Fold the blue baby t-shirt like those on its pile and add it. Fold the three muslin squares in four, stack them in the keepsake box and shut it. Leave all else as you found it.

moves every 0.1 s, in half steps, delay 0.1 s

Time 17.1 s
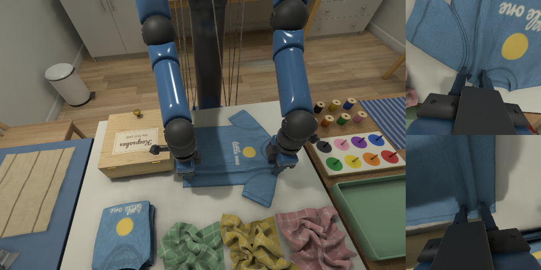C554 R483650320500600499506499400033e466567394 L557650324500600500494500600032e561562398

R500506503502500499493 L500504500500500500494
hold
R500506500 L500504500500500500497
hold
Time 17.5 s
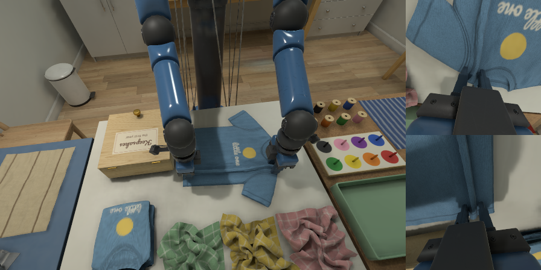C554 R483650320500600500506500400026e466567394 L557650324500600500494500600024e561562398

hold
R498506501500500500494 L500504500500500500496
hold
R498506501500500500497
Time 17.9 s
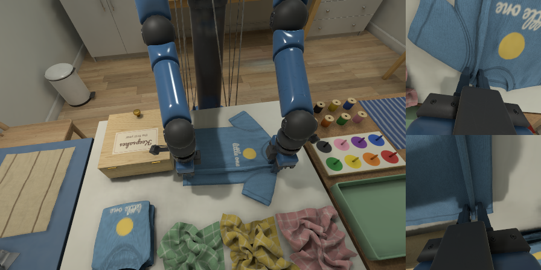C554 R483650320500600500506500400020e466567394 L557650324500600500494500600020e561562398

hold
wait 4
R498506501501500502503
hold
hold
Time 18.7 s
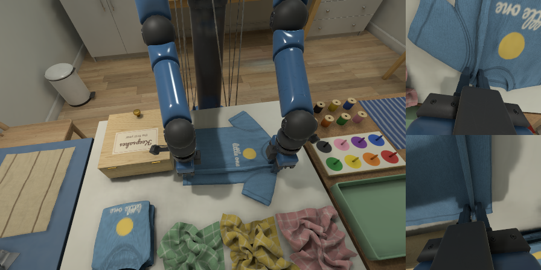C554 R483650320500600500506500400017e466567394 L557650324500600500494500600020e561562398

hold
hold
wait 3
R500506503500500500497
hold
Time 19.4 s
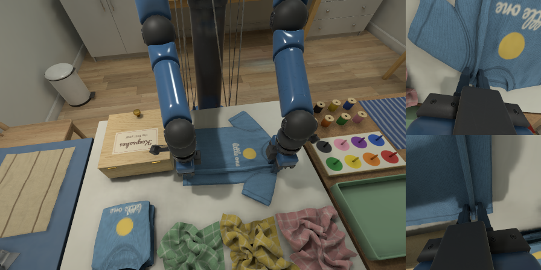C554 R483650320500600500506500400020e466567394 L557650324500600500494500600020e561562398

hold
R498506501502500499509
hold
hold
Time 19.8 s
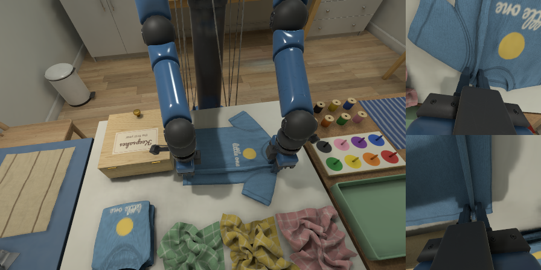C554 R483650320500600499506499400017e466567394 L557650324500600500494500600020e561562398

hold
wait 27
R498506501501500502494 L500504500500500500493
hold
hold
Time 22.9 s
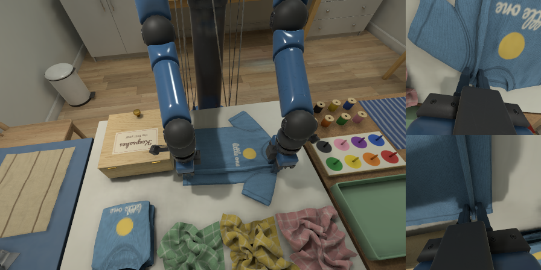C554 R483650320500600500506500400019e466567394 L557650324500600500494500600020e561562398

L500504500500500500504
hold
hold
R501506502500500500495 L500504500502500499495
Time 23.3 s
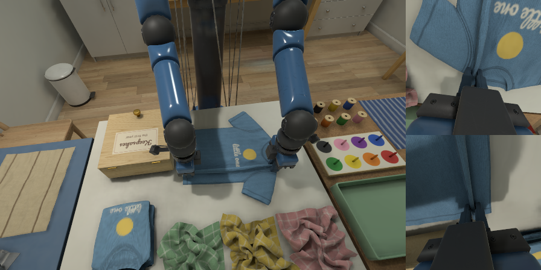C554 R483650320500600500506500400013e466567394 L557650324500600500494500600013e561562398

hold
R498506501 L500504500500500500500
hold
hold
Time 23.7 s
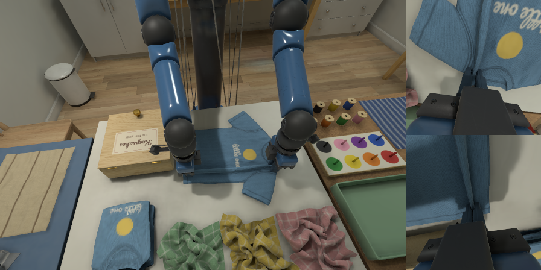C554 R483650320500600500506500400007e466567394 L557650324500600500494500600007e560562398

hold
R498506501500500500495 L501504502500500500495
hold
hold
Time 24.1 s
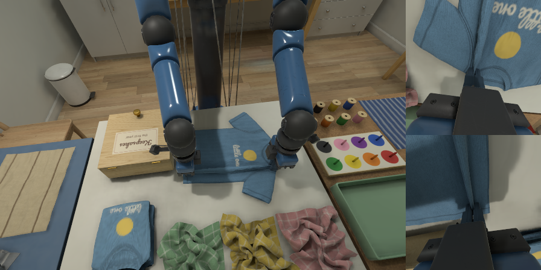C554 R483650320500600499506499400007e466567394 L557650324500600500494500600004e560562398

hold
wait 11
R501502502 L501502502
R501488504497500500500 L502488503497500500500
R501470504492500499500 L502468506492500499500
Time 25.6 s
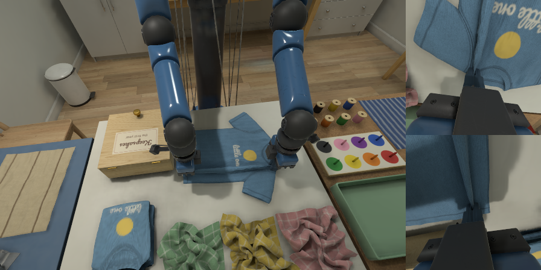C554 R483650320500600499506499400004e466567395 L557650324500600499494501600004e561562399

R502452509487500500500 L502452509487498500500
R501442512487498500500 L501444512487498500500
R503440510487498500500 L504440512489498499500
R505440504487498500500 L506440511489498499500
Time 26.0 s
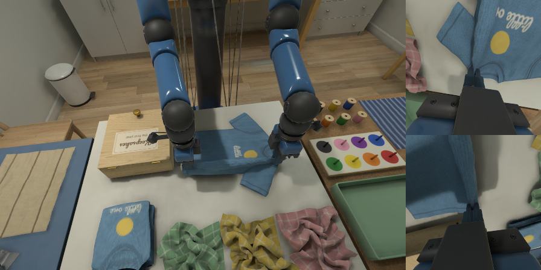C554 R484639322501599490507490401004e464572404 L557639326500600491493509599004e561569410

R509442498486494498500 L509440511485494497500
R514440492483488498500 L510438513482488496500
R517436487482486496500 L512436516480486497500
R522432483482484496500 L519432518480484497500
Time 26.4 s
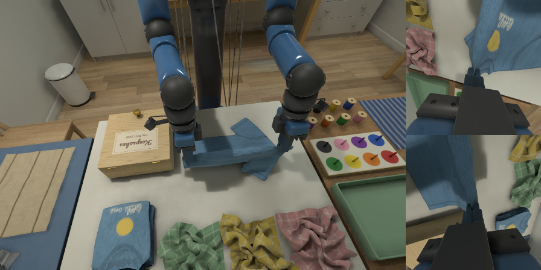C554 R486626321503598478512478403004e463574411 L559626329503598479488522597004e561574420

R529430478480484497500 L523430520482484496500
R533430474480486497500 L525430519482486496500
R537430472480486497500 L528432517480486497500
R538430471481484495500 L528432514479484496500
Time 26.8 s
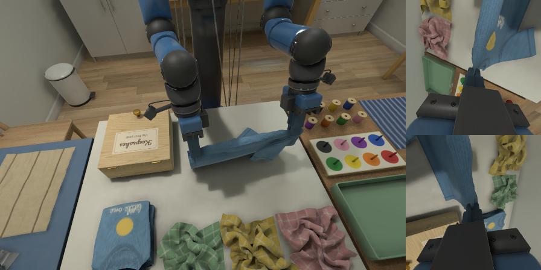C554 R493611316509593465522464409004e464575411 L564610333509593465478536591004e562576430

R546426468481482495500 L533428513482480493500
R552424466481478492500 L535424513484478492500
R561422461481476492500 L538422514481478492500
R567424456481478492500 L543426513481478492500
